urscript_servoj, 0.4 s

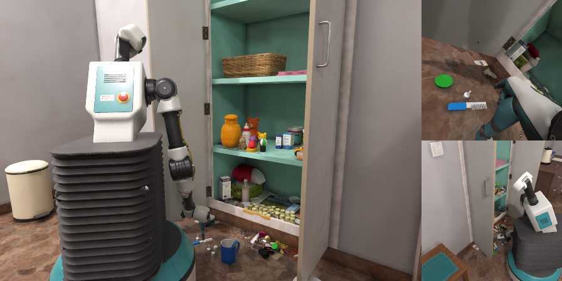R joints 13 9 50 30 15 -11, 336 -352 86, 20 -6 -98, 95 -25 21, 71, tips 15 -12 123, 15 105 124, 6 43 74, -10 40 66, -21 39 59. Torso joints 15. Camera -1030 -253 860, 98 -10 -19, -11 -99 -2
servoj([0.2327, 0.1640, 0.8690, 0.5274, 0.2606, -0.1984])
rq_move(65)
set_thumb([0.015, -0.012, 0.123])
set_index([0.015, 0.105, 0.124])
set_middle([0.006, 0.043, 0.074])
set_ring([-0.010, 0.040, 0.066])
set_little([-0.021, 0.039, 0.059])
set_torso([0.015])

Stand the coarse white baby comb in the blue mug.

servoj([0.2489, 0.1748, 0.7427, -0.0077, 0.2676, 0.0635])
set_thumb([0.015, -0.012, 0.124])
set_index([0.015, 0.106, 0.124])
set_ring([-0.010, 0.040, 0.065])
